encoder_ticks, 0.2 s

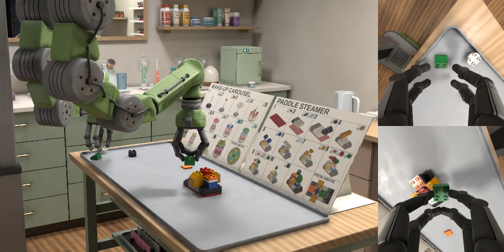R joints -23 -12 56 66 124 142 1, 455 -35 938, 0 0 -100, -84 55 0, 24, tips 18 -19 145, 18 21 146, -18 5 141, -18 -5 141. L joints 45 -17 32 93 127 140 -58, 318 432 879, 1 -1 -100, 76 65 0, 42, tips 19 29 147, 18 -29 147, -18 -29 147, -18 29 146. Torso joints 794. Base. Camera -249 -1289 1348, 48 85 -21, 87 -49 0
1781,1914,2684,2796,3460,3669,2058,24,18,-19,145,18,21,146,-18,5,141,-18,-5,141,2560,1860,2414,3109,3489,3639,1389,42,19,29,147,18,-29,147,-18,-29,147,-18,29,146,794,0,0,2048

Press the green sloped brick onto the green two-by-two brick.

1774,1971,2671,2729,3506,3609,1877,10,19,13,128,18,-25,118,-18,-22,122,-18,22,122,2561,1860,2415,3109,3489,3639,1388,43,19,29,147,18,-30,147,-18,-30,147,-18,30,147,794,0,0,2048
